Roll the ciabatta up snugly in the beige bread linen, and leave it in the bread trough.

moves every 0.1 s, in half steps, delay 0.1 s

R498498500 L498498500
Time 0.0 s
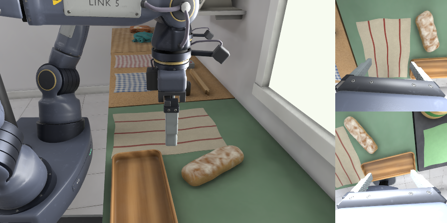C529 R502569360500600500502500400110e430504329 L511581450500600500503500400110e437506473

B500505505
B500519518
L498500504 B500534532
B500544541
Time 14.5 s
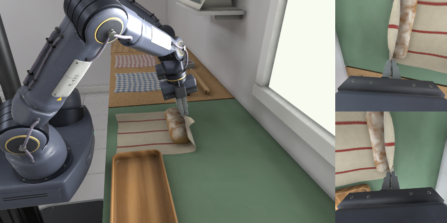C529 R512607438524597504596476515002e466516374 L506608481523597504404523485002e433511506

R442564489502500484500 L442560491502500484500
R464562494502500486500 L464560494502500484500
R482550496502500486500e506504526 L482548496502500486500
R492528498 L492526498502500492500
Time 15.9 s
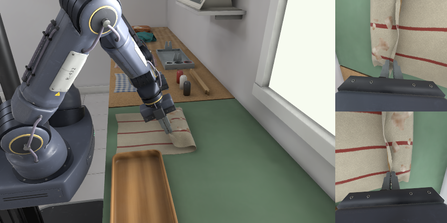C529 R502623436537593506592463514002e463514379 L496622480536593506408537485017e430508500

hold
hold
hold
R492496498498500502500 L490496498500500502500
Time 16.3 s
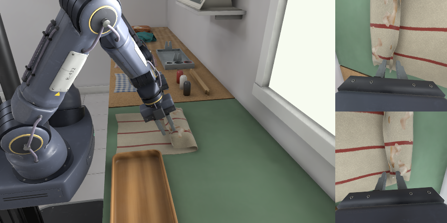C529 R502623436537593506592463514026e463514379 L496622480536593506408537485026e430508500

R474490496498498508500 L472490496498500508500
R452484491498498514500 L450484491498500514500
R428482487498500520500 L426482487498500520500
R406488483496500524500 L404488483496500524500
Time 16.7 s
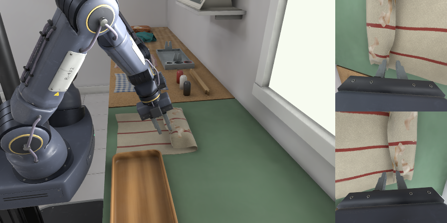C529 R497621435532595505593468515026e461512377 L490621479531595505406532485026e426507502

R390498479496500524500 L388500480496500524500
R382510478496500524500 L380512480496500524500
R380522478496500524500 L378522480496500524500
R394536481496500524500 L392534483496500524500
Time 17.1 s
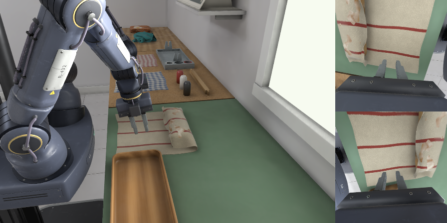C529 R475620431515599503598485516026e456509373 L468620475515599502402515484026e417504505

R426550485498500520500 L422548487498500520500
R456556491498500514500 L454556491498500514500
R480544496 L480546496
R492528500500500502500 L492528498
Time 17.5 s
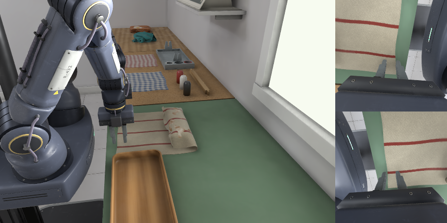C529 R458630429501600500599499516026e460512378 L451630473501600500401501484026e422505504

R496512498 L496512498
hold
L498500500
R500502500
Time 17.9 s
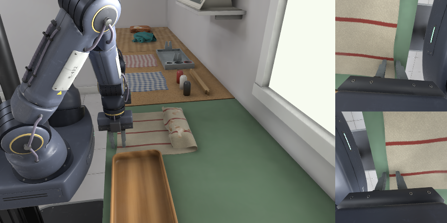C529 R457634429501600500599499516026e462513381 L450634473500600500401500484026e426506502

hold
hold
R500504500500500500474 L498502500500500500474
hold
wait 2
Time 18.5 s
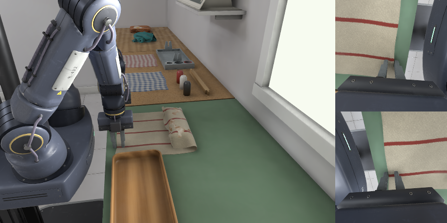C529 R458634429501600501599499516011e462513381 L450634473501600500401501484011e426506502

hold
hold
hold
hold
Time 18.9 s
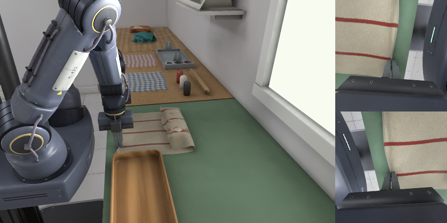C529 R458634429501600501599499516002e462513381 L450634473501600500401501484002e426506502

R498478498498500504500 L500476500500500504500
R500450498498500506500 L504446502500500506500
R510422502498500506500 L512418502500500506500
R520410502498500506500 L520406502
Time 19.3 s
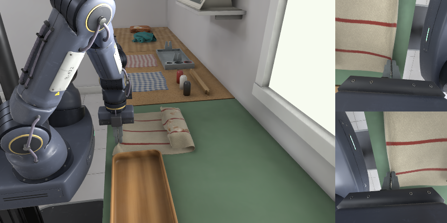C529 R458627429498600500599502516002e460512376 L451626473498600500401498484002e420505505

R534404506500500506500 L534402502500500506500
R544406509500500506500 L544406505500500506500
R556412509498500506500 L558412507498500506500
R564418511498500506500 L568416509498500506500
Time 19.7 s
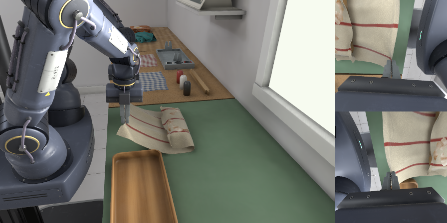C529 R466607430494600499599506516002e453508366 L459606474494600499401494484002e407503507

R574430513498500506500 L576428511500500508500
R582440515498500506500e536520508 L584440513500500506500
R590452515500500506500 L592452515500500506500
R594462515500500504500 L596464517500500506500
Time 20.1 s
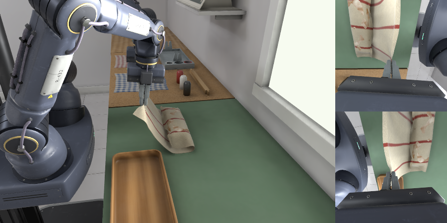C529 R483592433489599498598511516002e456510366 L476591476489599498402489484002e413504506

R598476515498500504500 L598478517500500506500
R600490517498500506500 L602490517500500506500
R598506517498500506500 L600506517500500506500
R596518515500500506500 L598518517500500506500
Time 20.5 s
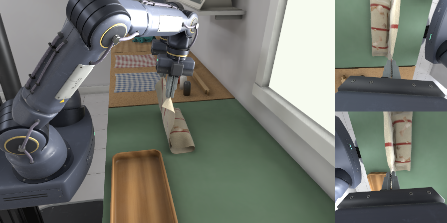C529 R504588436484599497597516516002e468518373 L498587480484599498403484485002e432510505

R594532515500500506500 L594532517498500504500
R588544515498500506500 L588546515498500504500
R582560515498500506500 L584560513500500506500
R572570511500500504500 L574572511500500506500
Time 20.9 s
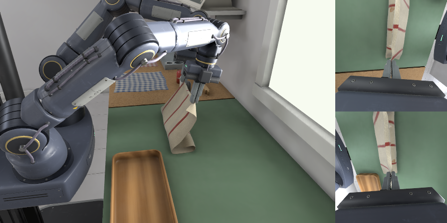C529 R524596440478598496596522516002e480531384 L518595483479598497403479485002e451523502

R560582509500500506500 L562582509500500506500
R546588509498500506500 L546588509498500506500
R530594504498500508500 L530594504498498508500
R514590502498500508500 L514592502500498508500
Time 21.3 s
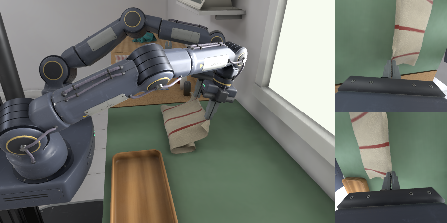C529 R536614442473596495595527516002e489549395 L530614485473596496405473485002e467541497

R500576498500500506500 L500578498500500506500
R492554498500500504500 L492556498500500504500
R492526498 L492528500500500502500
L496510500
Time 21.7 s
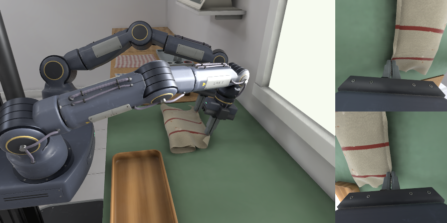C529 R537629442469595495594531516002e492560399 L530629485469595496406469485002e473552496

hold
hold
R496498498500500500520 L498498498500500500520
hold
hold
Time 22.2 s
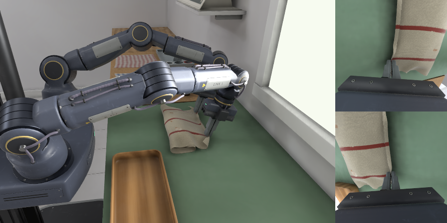C529 R537629442469595495594531515002e492561399 L531629485469595496406468485002e473553496

hold
hold
R498500500
R498496500 L498494502
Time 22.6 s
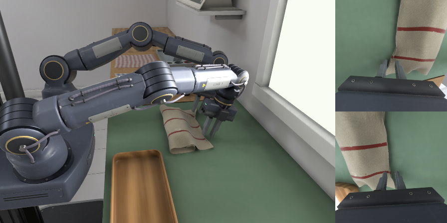C529 R537629442469595495594531515022e492561399 L531629485469595495406468485022e473553496

R500482500500500496500 L498476508500500496500
R502464500502500490540 L496454516500500490500
R496444504502500488540 L486432528502500486500
R484434512502500486540e486448478 L473422538502500486540
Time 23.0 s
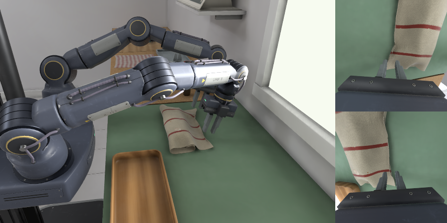C529 R537625442473596496595527516022e491557398 L530623488473596496405473485022e471549498

R458446525502500484540 L453418549502500484540
R434468535502502484540 L433424555502500484540
R417486541504502484540 L419428561502500484540
R415496543504500484540 L413436559502500484540
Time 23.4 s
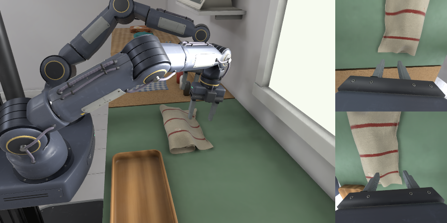C529 R527615448484599497598516515073e487543392 L519607499485599497402484484043e456530507

R419500541504500484529 L417442553504500484540
R427500537502500486500 L425448547504500486540
R444500527502500488500 L441460537502500488540
R460500519502500490500 L456470529500500490527
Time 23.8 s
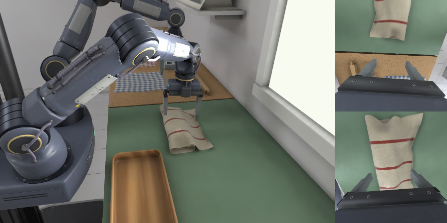C529 R511615457496600499599504515110e480532391 L503595510496600500401496484090e433514513

R480500508502500494500 L476484514
R494498502 L492492504502500498500
L500498498
L498498498500500500500
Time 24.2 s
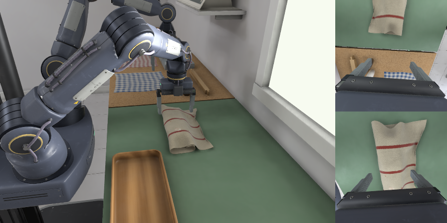C529 R508615459500600500599500515110e478529392 L499592513500600500401500484110e424510514

L498498498
R498502498
R498518498
R500540498
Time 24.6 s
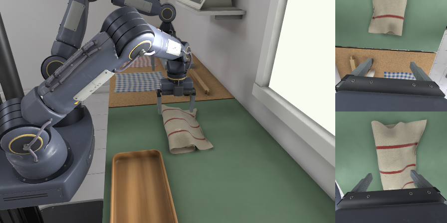C529 R508616459499600500599500516110e478529392 L499592513500600500401500484110e424510514

R500556500500502498500
R500562500500502498478
R500556500
R500542498
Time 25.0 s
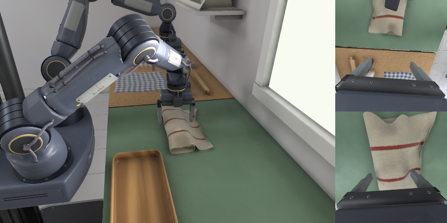C529 R508628459500600500599500515109e480533394 L499592513500600500401500484110e424510514

R498520498
R498506498
hold
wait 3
R500498498500500500496
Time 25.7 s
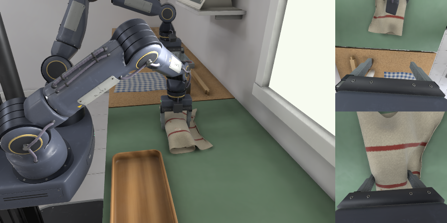C529 R508632459500600500599500515088e482536395 L499592513500600500401500484110e424510514

hold
R498500498
hold
hold
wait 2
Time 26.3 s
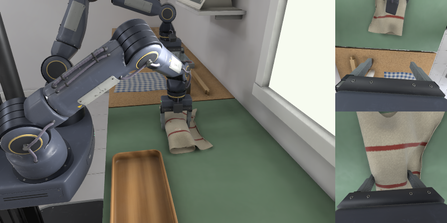C529 R508632459500600500599500515088e482536395 L499592513500600500401500484110e424510514

hold
R498498500500500500496
hold
R498498498500500500496
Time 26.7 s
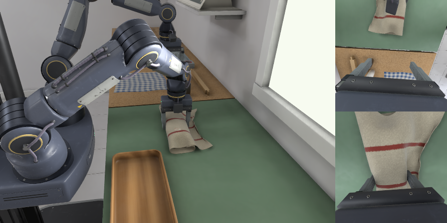C529 R508632459500600500599500515081e482536395 L499592513500600500401500484110e424510514

hold
hold
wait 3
R500480498
R498456498
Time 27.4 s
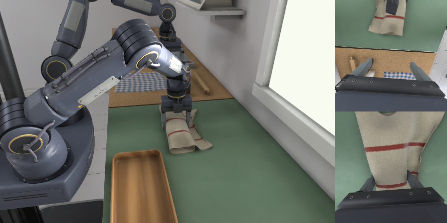C529 R508632459500600499599500515081e482536395 L499592513500600500401500484110e424510514

R496432492e488474476
R492418478
R485420450
R475432426
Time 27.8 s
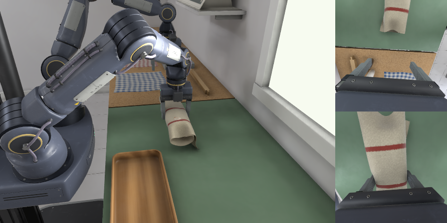C529 R507618456500600500599500515081e479530391 L499592513500600500401500484110e424510514

R469460406
R465480394
R465494392
R463498393500498500500
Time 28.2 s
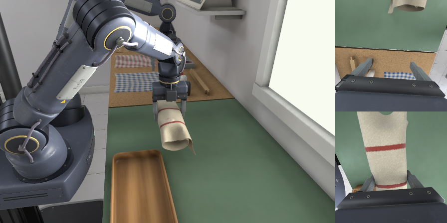C529 R501610435500600500599500515081e470519374 L499592513500600500401500484110e424510514

R463500393
R463498390
R465498392
R465498394
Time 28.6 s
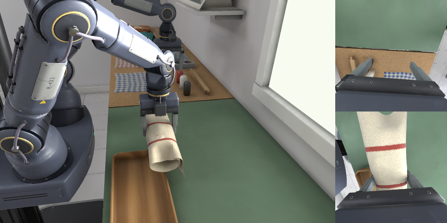C529 R493611413501600500599499515081e457512358 L499592513500600500401500484110e424510514

R465498392500498502500
R465498394
R465498394
R465498396
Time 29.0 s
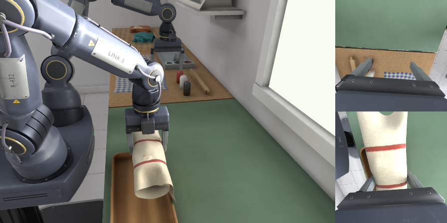C529 R486611390500600501599500516081e439507349 L499592513500600500401500484110e424510514

R467498402
R469498410
R477498430
R483498450
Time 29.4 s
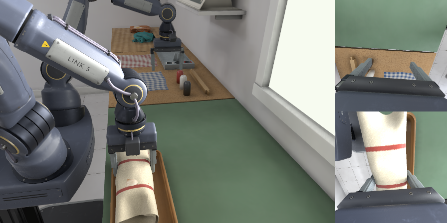C529 R479611370500600501599500516081e423503349 L499592513500600500401500484110e424510514

R490498474
hold
hold
hold
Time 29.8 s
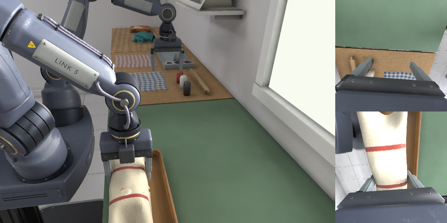C529 R477611365500600500599500516081e419502350 L499592513500600500401500484110e424510514

hold
hold
hold
R500498500
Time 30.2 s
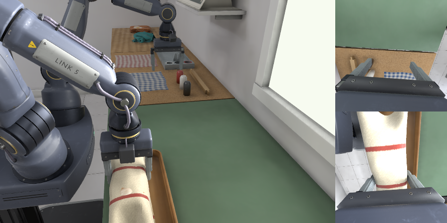C529 R477611365500600500599500516081e419502350 L499592513500600500401500484110e424510514

hold
hold
hold
hold
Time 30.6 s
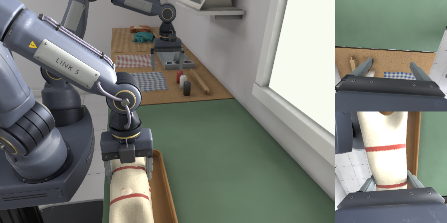C529 R478611365500600500599500516081e419502350 L499592513500600500401500484110e424510514

R498518502500498498500
R498538502
R500550500
R506550500
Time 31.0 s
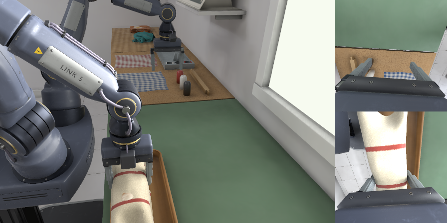C529 R478616365500600500598500517081e422503348 L499592513500600500401500484110e424510514

R514548502
R522546506
R524540504
R518532502
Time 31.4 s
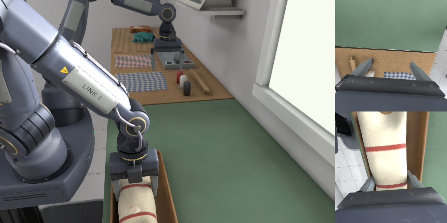C529 R481627366500600500599500517081e435507345 L499592513500600500401500484110e424510514

R508518502
Re510508492
R498500500
hold
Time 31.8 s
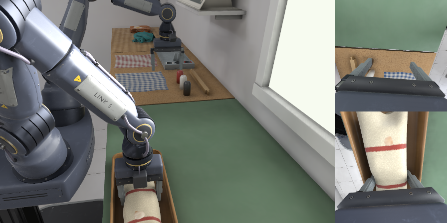C529 R483630366500600500599499517080e440510343 L499592513500600500401500484110e424510514

R500500500500500500514
hold
hold
hold
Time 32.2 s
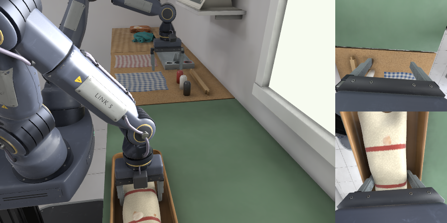C529 R484631366500600500599500517093e441510342 L499592513500600500401500484110e424510514

R498496500
R498478500
R496454500
R492428500
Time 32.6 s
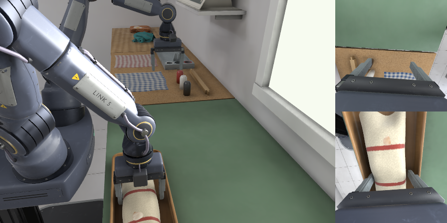C529 R484628366500600500599500517094e439510343 L499592513500600500401500484110e424510514

R486410498500500500516
R470400494
R450406491
R432418487
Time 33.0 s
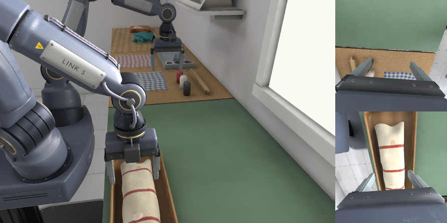C529 R479609365501600500599499517094e421503349 L499592513500600500401500484110e424510514

R420430485
R424444487
R440460489
R464478494
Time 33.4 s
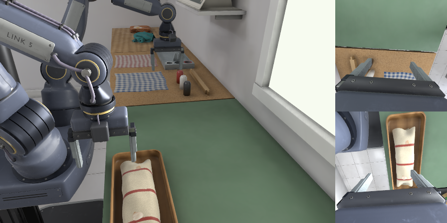C529 R464595363501600500599499517110e396500360 L499592513500600500401500484110e424510514

R486492496
hold
hold
hold
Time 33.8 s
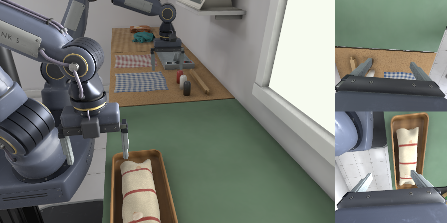C529 R461593362500600500599500517110e390501363 L499592513500600500401500484110e424510514

hold
hold
hold
hold
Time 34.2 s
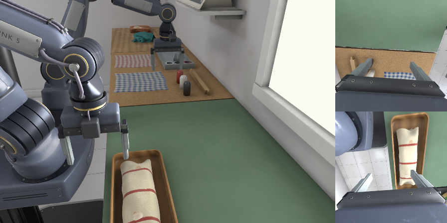C529 R461593362500600500599500517110e390501363 L499592513500600500401500484110e424510514

hold
hold
hold
hold
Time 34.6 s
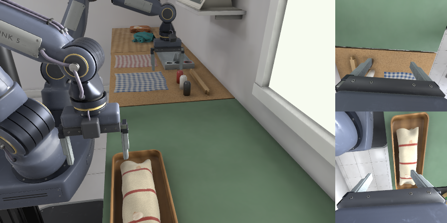C529 R461593362500600500599500517110e390501363 L499592513500600500401500484110e424510514

done
